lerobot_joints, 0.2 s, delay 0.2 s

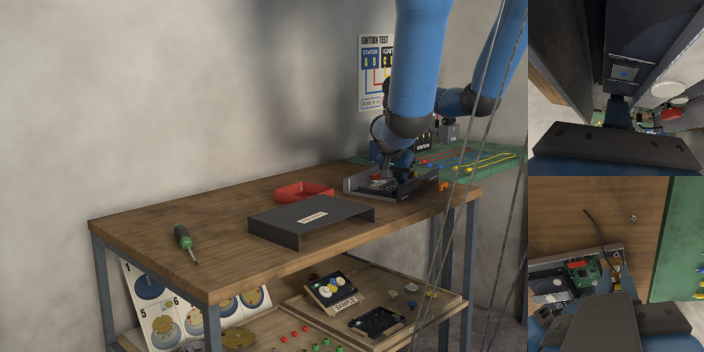R joints 10 17 83 0 -100 -19, 531 -295 75, -1 0 -100, 16 -99 0, 19. L joints -43 16 67 25 -57 -47, 430 -214 24, 10 -57 -82, 99 16 0, 0. Torso joints 734. Base. Camera -465 1035 427, 76 -61 -24, -63 -77 -4
{"right_j1.pos": 10.1, "right_j2.pos": 16.9, "right_j3.pos": 82.6, "right_j4.pos": 0.1, "right_j5.pos": -99.9, "right_j6.pos": -19.1, "right_grip.pos": 20, "left_j1.pos": -42.7, "left_j2.pos": 16.1, "left_j3.pos": 67.3, "left_j4.pos": 24.9, "left_j5.pos": -56.8, "left_j6.pos": -46.9, "left_grip.pos": 0, "t1.pos": 733.7, "forward.pos": 0.0, "left.pos": 0.0, "turn_left.pos": 0.0}

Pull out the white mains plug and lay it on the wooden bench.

{"right_j1.pos": 10.2, "right_j2.pos": 16.9, "right_j3.pos": 81.2, "right_j4.pos": 0.2, "right_j5.pos": -98.2, "right_j6.pos": -19.2, "right_grip.pos": 20, "left_j1.pos": -42.7, "left_j2.pos": 16.3, "left_j3.pos": 66.3, "left_j4.pos": 24.9, "left_j5.pos": -56.3, "left_j6.pos": -47.0, "left_grip.pos": 0, "t1.pos": 733.4, "forward.pos": 0.0, "left.pos": -0.1, "turn_left.pos": 0.0}
